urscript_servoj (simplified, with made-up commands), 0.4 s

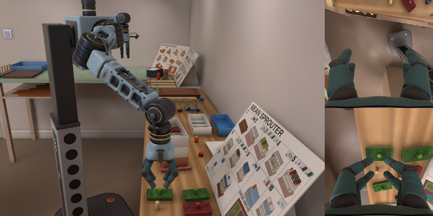R joints 96 128 -123 70 97 -62 -31, 37 -712 72, 0 0 -100, 89 -46 0, 22, tips 19 -19 131, 19 19 131, -19 19 131, -19 -19 131. L joints 34 80 -19 133 94 -107 118, 342 307 303, 0 0 -100, -34 -94 0, 112, tips 19 66 131, 19 -66 131, -19 -66 131, -19 66 131. Torso joints 826. Base. Camera -302 -1323 543, 47 82 -32, 87 -49 1
right: servoj([1.6721, 2.2351, -2.1507, 1.2189, 1.6905, -1.0843, -0.5443])
right: rq_move(204)
right: set_thumb([0.019, -0.019, 0.131])
right: set_index([0.019, 0.019, 0.131])
right: set_middle([-0.019, 0.019, 0.131])
right: set_ring([-0.019, -0.019, 0.131])
left: servoj([0.5966, 1.3973, -0.3356, 2.3140, 1.6418, -1.8630, 2.0554])
left: rq_move(0)
left: set_thumb([0.019, 0.066, 0.131])
left: set_index([0.019, -0.066, 0.131])
left: set_middle([-0.019, -0.066, 0.131])
left: set_ring([-0.019, 0.066, 0.131])
set_torso([0.826])
set_base([0.000, 0.000, 0.0000])

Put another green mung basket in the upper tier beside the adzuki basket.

right: servoj([1.7060, 2.2218, -2.2044, 1.1953, 1.6893, -1.0507, -0.5482])
right: rq_move(203)
right: set_middle([-0.019, 0.018, 0.131])
left: servoj([0.5967, 1.3971, -0.3361, 2.3142, 1.6409, -1.8635, 2.0556])
set_base([0.000, 0.000, 0.0001])
